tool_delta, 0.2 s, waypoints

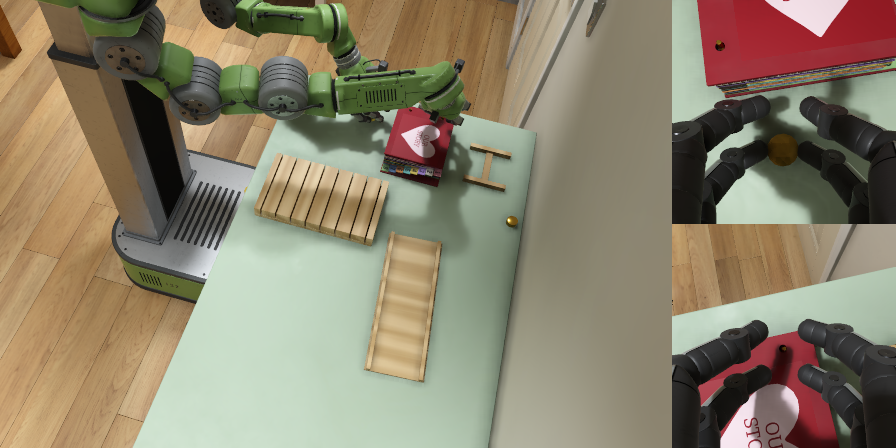R 320 1126 1007, 26 83 50, 89 0 -46, 20, tips 19 -18 147, 18 18 147, -18 18 147, -18 -18 147. L 163 1166 1026, 49 83 -26, -46 0 -89, 19, tips 18 18 147, 18 -17 146, -18 -19 147, -18 18 147. Base. Camera 1219, 5 85 52, 100 -6 0

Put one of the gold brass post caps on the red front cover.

R500500500500500500501t500500500i500501500m500500500r500500500 L500500500500500500499t500500500i500500500m500505499r500495499 B500500500
